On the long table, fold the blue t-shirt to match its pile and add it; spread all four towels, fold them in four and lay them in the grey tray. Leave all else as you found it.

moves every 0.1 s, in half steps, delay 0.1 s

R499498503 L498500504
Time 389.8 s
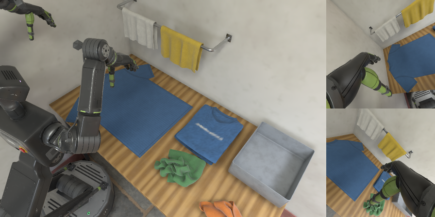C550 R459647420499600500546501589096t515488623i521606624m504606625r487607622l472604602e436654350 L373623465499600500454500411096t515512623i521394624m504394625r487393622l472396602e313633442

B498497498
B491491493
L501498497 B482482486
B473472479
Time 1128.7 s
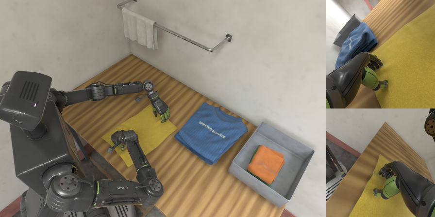C550 R438775413500600500430500572047t515516624i521578625m504578625r488575622l472577609e488719329 L494774464500600500430500572047t515484624i521421625m504422625r487425622l473422609e407718466

Rt501522496i500489499m500494499 Lt502478496i499511499m500506499
Rt501518496i500490498m500494499r500498500l500498500 L496506498t501481496i499510499m500506499r500502500
Rt501512498i500492499m500494500r500496500l500496500 Lt501487497i500509498m500506499r500504500l500504500
Rt500503500r500494500l500495500 Lt500497500i500505499r500505500l500505500
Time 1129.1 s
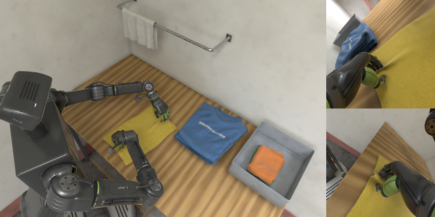C550 R438775413500600500430500572019t516536621i521568624m504572624r488572622l472574609e488719329 L494775464501600500430500572020t516464621i520431624m504428624r487428622l473426609e407719466

R499502496t500497502i500498501l501495500 Lt499503502i500502500m500503501r500505500l500505500
Rt500495502m500498500r500495500l501496500 Lt499506503i500500501r500504500l500504500
R499504496t500495502i500500501l500496500 L497506499t499506502i500499501r500503500l500503500
Rt500496501r500497500 Lr500503500l500503500
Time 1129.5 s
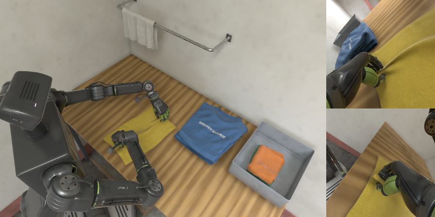C550 R438775413500600500430499572018t516535622i521566625m504569624r488566622l473568609e488719329 L494775464501600500430501572018t516465622i521434624m504431625r487434622l473432609e407719466

Rt500495501i500501500m500500501r499500500l499500500 Lt499505501r501500500l499500500
Rt499492501i500503500m500501501r500504500l500504500 L496506501t499508502i500497501m500499501r500497500l500497500
Rt499491502i500504501m500502501r500506500l500506500 Lt499509502m500498501r500494500l500494500
Rt499491502i500504501l501505500 Lt499509502i500496501
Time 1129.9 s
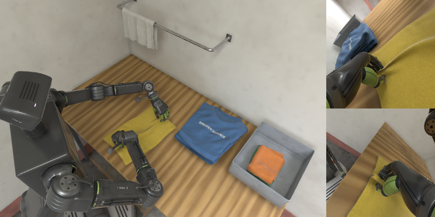C550 R438775413500600500431499572023t515530623i521567625m504568625r488568622l472570609e488719329 L494774464501600500430501572024t515470624i521433625m504431625r487432622l472430609e407719466

R501504497t500491502i500504501m500502501 Lt500508501
Rt500492501 Lt500508501i501496501
Rt500492501i501504500m500502500 Li501497500
R501504497t500498500i500501500m500501500r500495500l500495500 Lt500502500i501500500r500505500l500505500
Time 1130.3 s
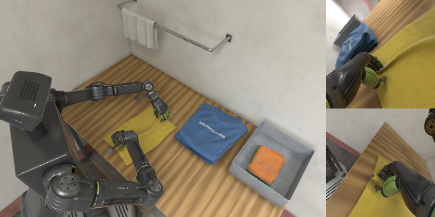C550 R438775413500600500430500572029t515525624i521569625m504569625r488570622l473572609e488719329 L494774464501600500430501572029t515475624i521431626m504431625r487429622l472427609e407718466

Rt501506500i500497500m500499500r500494500l500494500 L497506499t500495499i500503499m500501500r500507500l500507500
Rt501513498i500493499m500496500 Lt501488498i499506499m500502500l500506500
Rt502519495i500489498m500495499 Lt501482496i499509498m500504499
Rt502518494i500490497m500495498r500498500l500498500 Lt501482495i499509498m500504499
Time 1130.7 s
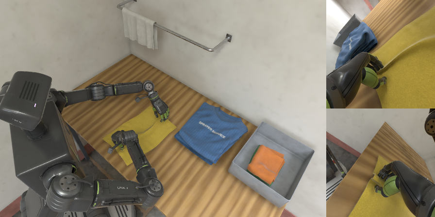C550 R438775413500600500430500572020t515532623i521566625m504568625r488565622l473567609e488719329 L494774464501600500430500572021t516469623i521434625m504432625r487435622l472434609e407718466

Rt501512496i500492498m500495499r500497500l500497500 Lt501487496i500508498m500505499r500502500l500502500
Li500507498
L494504499t500493498m500503500r500502500l500502500
Rt500506498i499493498m500498499r500498500l500498500 Li500507499m500503500r500502500l500502500
